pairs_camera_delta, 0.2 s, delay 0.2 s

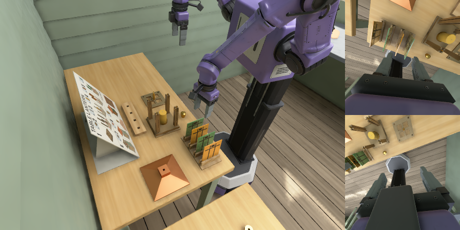R 29 -362 929, -2 69 72, -30 -69 66, 94. L 125 -20 834, -2 69 72, -62 -57 54, 54. Base. Camera 806, 2 -69 -72

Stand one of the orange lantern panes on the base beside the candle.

R: position x=-1 y=+0 z=+1 | L: position x=+3 y=+46 z=+22 rotation rx=-0.1 ry=+6.7 rz=+7.2 grip=-16 | base forward=+0 left=+0 turn_left=+0.0
